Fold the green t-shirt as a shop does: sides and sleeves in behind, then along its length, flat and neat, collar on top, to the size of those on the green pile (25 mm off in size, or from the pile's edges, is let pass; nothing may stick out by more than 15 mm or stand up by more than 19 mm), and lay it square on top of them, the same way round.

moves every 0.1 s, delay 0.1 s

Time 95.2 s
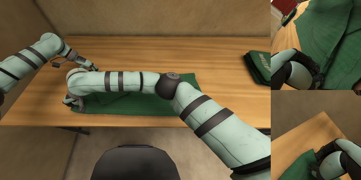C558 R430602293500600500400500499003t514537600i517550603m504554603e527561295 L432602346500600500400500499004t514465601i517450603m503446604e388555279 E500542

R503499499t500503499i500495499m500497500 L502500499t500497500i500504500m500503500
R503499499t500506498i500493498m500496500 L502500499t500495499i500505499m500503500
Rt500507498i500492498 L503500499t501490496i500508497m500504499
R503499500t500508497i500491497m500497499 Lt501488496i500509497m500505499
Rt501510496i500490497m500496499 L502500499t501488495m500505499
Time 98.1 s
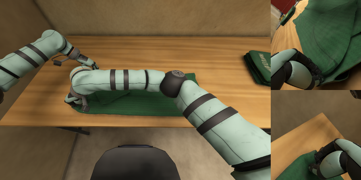C558 R434599293497600500400497499000t514538602i517549605m504546604e532560297 L435599346496600500400496498000t512465603i515452605m503454604e389553280 E500542

R510482499500500505500 L511480499500500506500
R511482499500500505500 L512480499500500507500
R512482499500500505500 L514480499500500508500
R513481499500500506500 L515480499500500508500
R515480499500500507500 L516480499500500508500
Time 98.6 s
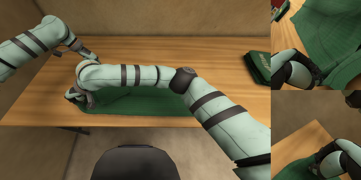C558 R439590293488599500401488499000t514538602i517549605m504546604e540559299 L441589346484599500401484498000t512465603i515452605m503454604e392546284 E500542

R517480499500500508500 L518480499500500509500
R518480498500500508500 L519480499500500509500
R519482499500499507500 L520483498500500509500
R520485499500499507500 L521486498500501509500
R521487499500500508500 L521489499500500509500
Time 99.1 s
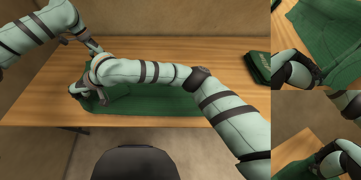C558 R447580294474597500403474499000t514538602i517549605m504546604e552560301 L449579346467595500405467498000t512465603i515452605m503454604e400538290 E500542

R521491499500500508500 L520492499500500509500
R521494498499500508500 L520494499500500509500
R521495498499500508500 L520495499500500509500
R520496499500500507500 L520495499500500508500
R520496499500500506500 L519496499501500507500
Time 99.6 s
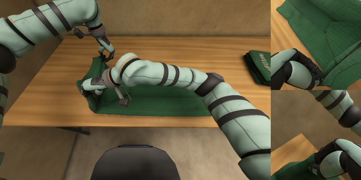C558 R458576294459591499409459499000t514538602i517549605m504546604e566567299 L459576346452588499412452499000t512465603i515452605m503454604e411532295 E500542

R519497499500500506500 L518497498501500507500
R517498499500499506500 L516498498500500507500t503483492
R515498498500499505500 L515498499500500506500
R514498498500500504500 L513498499500500505500
R510499499500500503500 L509498498
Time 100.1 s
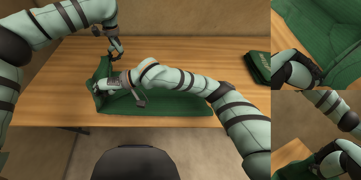C558 R467574294449586499414449499000t514538602i517549605m504546604e578573295 L468575346441580499420441499000t512465603i515452605m503454604e423529299 E500542

hold
L500499499
hold
hold
hold
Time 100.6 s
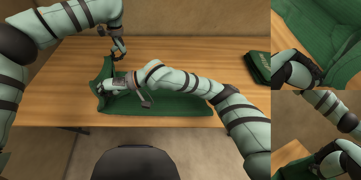C558 R470575294447585499415447499000t514538602i517549605m504546604e581574293 L471575346439579499421439499000t512465603i515452605m503454604e426529300 E500542

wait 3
L499499499500500501500
hold
L500498498
hold
hold
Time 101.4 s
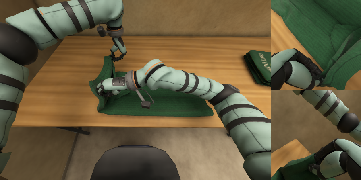C558 R470575294447585499415447499000t514538602i517549605m504546604e581574293 L470575346438579499421438499000t512465603i515452605m503454604e426529300 E500542

hold
B500497500
B500490500
B500479500
B500467500
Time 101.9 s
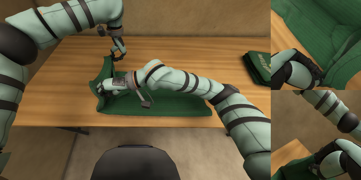C558 R470575294448585499415448499000t514538602i517549605m504546604e581574293 L471575346439579499421439499000t512465603i515452605m503454604e426529300 E500542

B500457500
B500449500
B500443500
B500438501
B500436501
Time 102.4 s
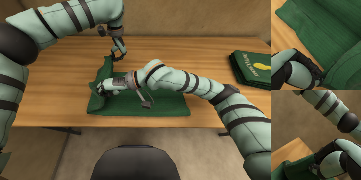C558 R470575294447585499415447499000t514538602i517549605m504546604e578574293 L471575346438579499421438499000t512465603i515452605m503454604e423529300 E500542

B500435500
B500437500
B500440500
B500445500
B500453500
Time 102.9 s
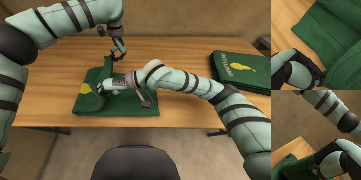C558 R469574294447585499415447499000t514538602i517549605m504546604e577574293 L470575346438578499422438499000t512465603i515452605m503454604e422529299 E500542

B500462500
B500472500
B500483500
B500493500
hold
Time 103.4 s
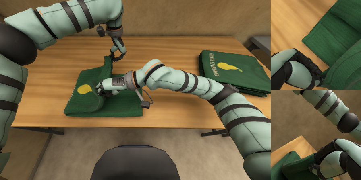C558 R469574294447585499415447499000t514538602i517549605m504546604e579574294 L470575346438578499422438499000t512465603i515452605m503454604e424529299 E500542

hold
hold
hold
hold
hold
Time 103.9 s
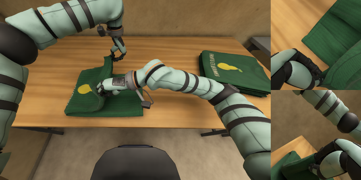C558 R470575294447585499415447499000t514538602i517549605m504546604e581574293 L470575346438579499421438499000t512465603i515452605m503454604e426529300 E500542

hold
hold
hold
hold
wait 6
R504501498500500501500 L503500498500500502500
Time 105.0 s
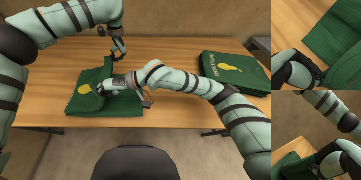C558 R470575294447585499415447499000t514538602i517549605m504546604e581574293 L470575346438579499421438499000t512465603i515452605m503454604e426529300 E500542

R508504497500500502500 L506502498500500504500
R511506497500500502500 L509504497500500505500
R512507497500500503500 L511505497501500506500
R512508497500500503500 L512507497501500506500
R513510497500500503500 L512509497500500507500
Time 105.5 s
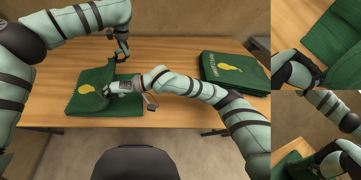C558 R474578293443582499418443499000t514538602i517549605m504546604e586578290 L474577346432573499427432499000t512465603i515452605m503454604e431529301 E500542

R514511496500500503500 L513510497500500507500
R514512496500500503500 L514510497500500507500
R513512497500500503500 L513511497500500508500
R512512497500500503500 L513512497501500508500
R511512497500500503500 L513512497501501507500
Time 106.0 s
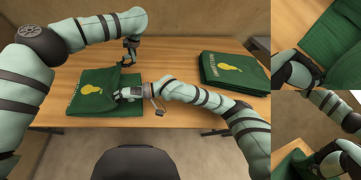C558 R482585292439579499421439499000t514538602i517549605m504546604e595583281 L481584345422562498438422499000t512465603i515452605m503454604e444532302 E500542

R511513498500500503500 L512513496500501506500
R510512498500500503500 L511513497500500506500
R508511498500500503500 L510513497500500506500
R507509498500500502500 L508511497500500505500
R505507498500500502500 L506509498501500504500
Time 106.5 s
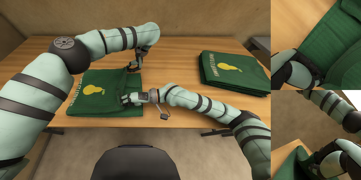C558 R487592292434575499425434499000t514538602i517549605m504546604e601588273 L488591344415552499448415500000t512465603i515452605m503454604e457537301 E500542

R502504498 L503504498
hold
hold
hold
R500498498500500500500
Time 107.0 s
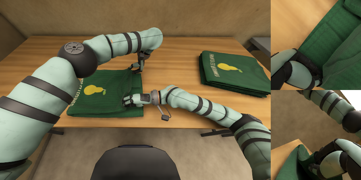C558 R489594292433574499426433499000t514538602i517549605m504546604e603590270 L489594344414550499450414499000t512465603i515452605m503454604e461540300 E500542

hold
L502496498500500501500
hold
L501497498500500500500
hold
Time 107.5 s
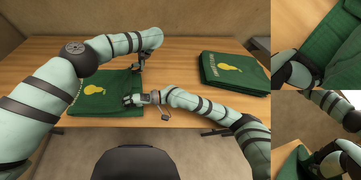C558 R489594292433574499426433499000t514538602i517549605m504546604e603590270 L490593344413550499450413499000t512465603i515452605m503454604e462539300 E500542

hold
hold
R503497498 L503496498500500499500
R505496497 L505494498500500498500
R507494497 L507493497500500497500
R507494497 L507494496500500496500
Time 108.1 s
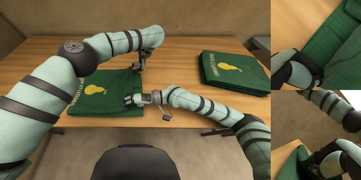C558 R490593291433574499426433499000t514538602i517549605m504546604e603589270 L491592343414552499448414499000t512465603i515452605m503454604e461539299 E500542

R506496497 L506495496500500495500
R506498497 L506497496500500495500
R507499497 L507499496500500495500
R507500497 L506501497500500496500
R506502497 L505503497500500496500
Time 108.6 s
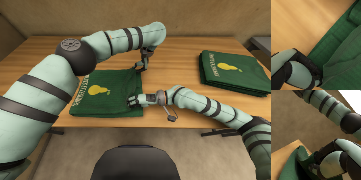C558 R494592290433574499426433499000t514538602i517549605m504546604e607587267 L495591342419559499441419499000t512465603i515452605m503454604e461538300 E500542

R505504497 L504504497500500496500
R504504498 L503505497500500496500
R503503498 L502505497500500497500
R501502498 L501502498500500498500
R500500499
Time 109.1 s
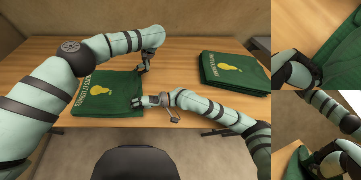C558 R497594290433574499426433499000t514538602i517549605m504546604e609588264 L498594342423564499436423499000t512465603i515452605m503454604e460539300 E500542

hold
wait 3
L498499499
R498499498 L497500499
L497500499
R498499499
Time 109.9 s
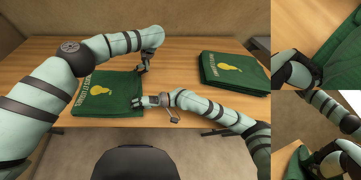C558 R497595289433574499426433499000t514538602i517549605m504546604e609588263 L498595342423564499436423499000t512465603i515452605m503454604e459540300 E500542

hold
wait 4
R499498499t501514494 L499498498500500499500t503483493i501514494m501505498
R499497499500500499500t501508497i500490497m500499500 L499497498500500498500t502489496i501509496m501502499
Rt500497501i501497499m500503501 Lt501500500i502502499m500498500
R499497499500500499500t499491502i501501500m500505501 L499498499500500498500t500506501i502498500m500496501
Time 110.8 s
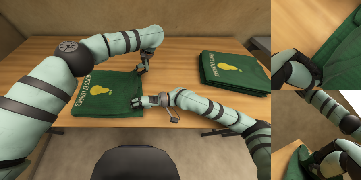C558 R497594290433575499425433499000t514538602i517549605m503546604e609588264 L497594342424565499435424499000t513465603i516452605m504453604e458539300 E500542

R499497498500500499500t499486502i501505500m500509501 L499497499t500511501i502493500m500493501
R499497498t499490502i500503500m500504501 L499497499500500498500t500509502i501495501m500496501
R499497499500500499500t500490500i500507500m500507500 L499497498500500498500t500510500i500492500m500493500
Rt500498500i500502500m500502500 L498497498500500498500t500503500i500498500m500498500
R499497499500500499500t500494500i500507500m500507500 L499497499501500498500t500506500i500494500m500493500
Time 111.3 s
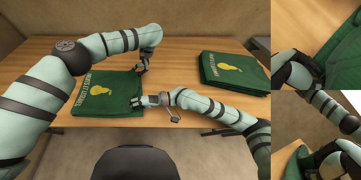C558 R497594290434576499424434499018t513524605i518554605m503554605e609587265 L498594342426568499432426500018t513476605i518445605m504446605e456539301 E500542

R499497499501500498500t500498500i500502500m500502500 L499497499501500498500t500502500i500498500m500498500
Rt500495500i500505500m500505500 Lt500505500i500495500m500495500
R499498498500500500500
hold
R499499499
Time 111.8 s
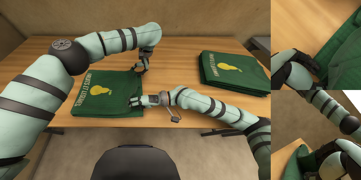C558 R497593290436576500424436499028t513519604i518560605m503560605e610585266 L498593342428569500431428499029t512481604i518440605m504440605e455539301 E500542

hold
L500499498500500499500
R503498499500500497500 L503498498500500497500
R507498499500500494500 L506497499500500494500
R510497498500500492500 L508497499500500491500
R511497498500500491500 L509497499500500490500
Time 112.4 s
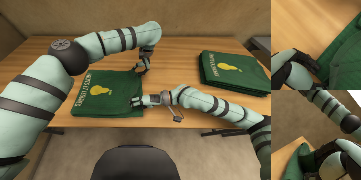C558 R500593290440580499420440499030t513518604i518560605m503561605e611583266 L500593342432574499426432499030t512482604i518439605m504439605e454539301 E500542

R512497499500500489500 L510497499500500489500
R512497499500500488500t500499500i500501500 L511497499500500488500
R512497500500500488500 L511496499500500487500
R511496500500500488500m500501500 L510496498500500486500t500501500i500499500m500499500
R510495499500500488500t500499500 L509496497500500486500
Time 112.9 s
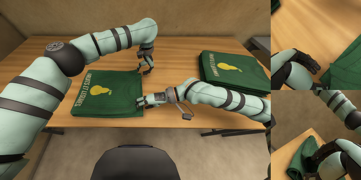C558 R507593290458591500409458499031t512518604i518561605m503561605e615571270 L507593342450587500413450499030t512482604i518439605m504439605e450541302 E500542

R509495499500500488500t500499500i500501500m500501500 L508494498500500486500t500502500i500499500m500499500
R509495499500500488500m500501500 L508494498500500487500m500499500
R508494499500500488500t500498500i500501500m500501500 L507493498500500488500i500499500m500499500
R506493500500500489500i500501500 L506493498500500488500e491505501
R505493500500499490500m500501500 L505494498500500489500t500501500i500499500m500499500
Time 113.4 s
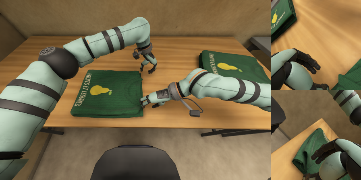C558 R514591290479598500402479499033t512517604i518562605m503562605e616559274 L513591341473596500404473499033t512484604i518438605m504438605e443545302 E500542

R504494500500500491500 L504494498500500491500
R503495499500500493500 L502495498500500493500
R501496499500500496500 L500496499500500495500
hold
hold
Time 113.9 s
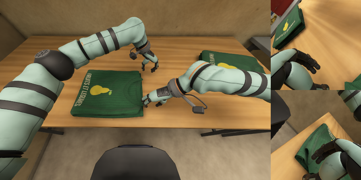C558 R516589290491600500400491499035t512516604i518563605m503563605e614552278 L515589341486599500401486499035t512484604i518437605m504437605e438547302 E500542

L500499498
hold
L500499498
L500499498
hold
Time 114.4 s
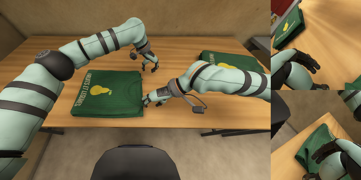C558 R516589290491600500400491499035t512516604i518563605m503563605e614552278 L516589341486599500401486499035t512484604i518437605m504437605e438547302 E500542

hold
R495499499t500498500i500503500m500502500 L495498499t500502500i500497500m500498500
R490499498t500497500 L490498499500500499500t500503500m500497500
R486498498t500495500i500505500m500505500 L486498500500500498500t501505500i500495500m500495500
R485498499t501498500i500502500m500502500 L484498501t501502500i500498500m500498500
R484498499500500499500t501493500i500506500m500507500 L483498500500500498500t500507500i500494500m500494500
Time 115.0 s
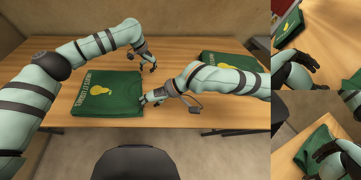C558 R513589290491600500400491499040t512513604i518566605m503565605e611553281 L512589341487599500401487499040t512487604i518434605m504434605e435548302 E500542

R484498498t500498500i500502500m500502500 L483498500500500498500t500502500i500498500m500498500
R483498498t500493500i500507500m500507500 L482498500500500498500t500507500i500493500m500493500
R483499499t500498500i500502500m500501500 L482498500500500498500t500502500i500499500m500498500
R483499499t500493500i500507500m500507500 L482499500500500498500t500507500i500494500m500494500
R484499499500500499500t500498500i500502500m500502500 L483500500500500498500t500502500i500499500m500499500
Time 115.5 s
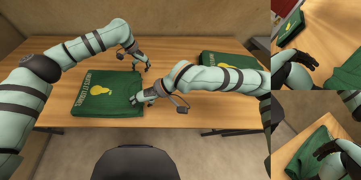C558 R504589290492600500400492499053t513507605i518572605m503572605e603554288 L503589342491600500400491499053t513493604i518428605m504428606e426550301 E500542

R484502499t500493500i500507500m500507500 L483504500500500498500t500507500i500493500m500493500
R484506498501500499500t500497500i500502500m500502500 L484507500t500502500i500498500m500498500
R488508499501500499500t500494500i500505500m500506500 L488508500t500506500i500494500m500494500
R492508499 L492508500500500499500
R497508498m500503500 L496509499
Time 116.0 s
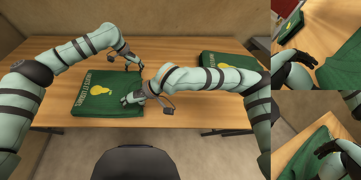C558 R496591290494600500400494499065t513501605i518578606m503578605e594557293 L495592342494600500400494499063t512499605i518423605m503422606e419553298 E500542

R499508499500500500500 L499508499
R500504499 L500504499
hold
L500499498
hold
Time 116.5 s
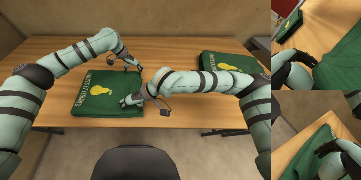C558 R495595290495600500400495499070t513498605i518580606m503581605e593559293 L494595342495600500400495499070t512502604i518419605m503419606e418555298 E500542

R499499499
hold
L499498500
L499497500
hold
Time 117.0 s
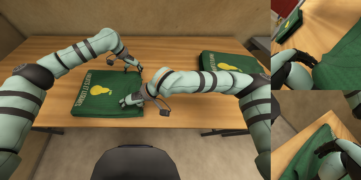C558 R495595290494600500400494499070t513498605i518580606m503581605e593559293 L494596342495600500400495499070t512502604i518419605m503419606e418555298 E500542

L500498499
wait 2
R500500499 L500500499
R500503499 L500502499
R500504499 L500504498
R500505499 L500504498500500499500
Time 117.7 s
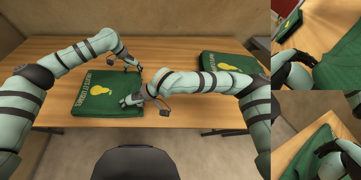C558 R495596290494600500400494499070t513498605i518580606m503581605e593560293 L494596343495600500400495499070t512502604i518419605m503419606e418556298 E500542

R500506499 L500504498
R500506499 L499505498
R500506498 L499505498
R500505498 L499504498
R500504499 L500504499500500499500
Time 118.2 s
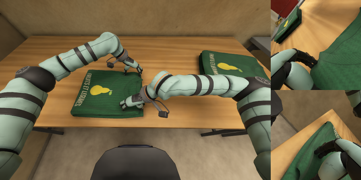C558 R495600290494600500400494499070t513498605i518580606m503581605e593563292 L494599342496600500400496499070t512502604i518419605m503419606e417558297 E500542

R500504499 L500503499
Ri499500500
Li499500500
Rm501500500 L500501499
hold
Lt501499500m500500499
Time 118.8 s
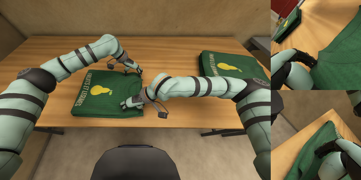C558 R495601290494600500400494499071t513497605i518581606m503581605e593564292 L494601342496600500400496499071t512503604i518419605m503419606e417559297 E500542

hold
Rt500501500
Ri500500499
hold
Rm501499500 Lt500498501
Lm500499501
hold
Ri500500501
Li501500499
Li501500500
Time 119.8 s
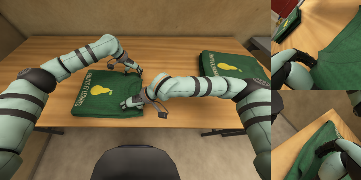C558 R495601290495600500400495499071t513497604i518581605m504581605e593564292 L494601342496600500400496499071t513502605i517419605m503419605e417559297 E500542

Lt500495501i500503501m500502500
Lt500490501i500507501m500504500
hold
Rm500500501
Lt500495500
Lt500498500i500501500m500501500
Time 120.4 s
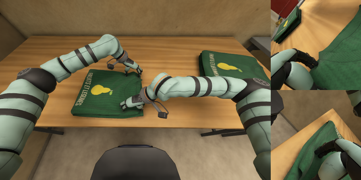C558 R495601290494600500400494499071t513498604i518581605m504581606e593564292 L494601342496600500400496499060t512496605i518425606m503422605e417559297 E500542

Lt500500499
Ri501500500 Li500499500
Rm500499500 Lt500501500
Rt500502500m500501500
Rt500512501i499493501m500497500 L499500499t500501500i500499500m500499500
Rt501524500i499486501m500493500 Lt500498500m500501500
Rt502533497i499479500m500489499 Lt501491500i500505500m500504500
R499501499t502529496i500481499m500488499 Lt501481499i499512500m500507500
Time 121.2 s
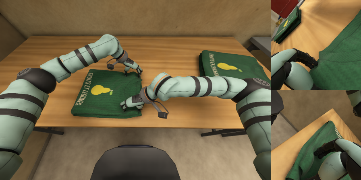C558 R495601290494600500400494499054t513509605i517573606m503578605e593564292 L494601342496600500400496499061t512497605i518424606m503422605e417559297 E500542

Rt502522494i500482496m500486498 Lt502470496i499519499m500511499
Rt501509496i500489497m500491499 Lt502471494i499519497m500512498
R501501499500500499500t499494501i500499499m500498500 Li500516496m500513498
Rt499484503i500506501m500502501 Lt501490497i500508498m500508499
R500500499t499479503i500510501m500505502 L500499499500500499500t499504501i500498501m500500501
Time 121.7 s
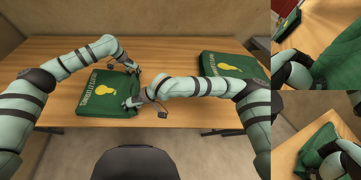C558 R495601290495600500400495499023t514527602i517560604m503565604e593564292 L494601342496600500400496499017t514471602i517444603m503438604e417559297 E500542

Rt499484502i501508501m500502502 Lt499514503i500491502m500495502
Rt499488500i501506500 Lt498517502i501489501m500493501
Rt500495500i501502500m500498501 Lt499514502i501493501m500498501
Rt500498500i500501500m500497500 L499500499t499511501i500498500
Rt500502500i500500501m500498500 Lt499505501i500503500m500503500
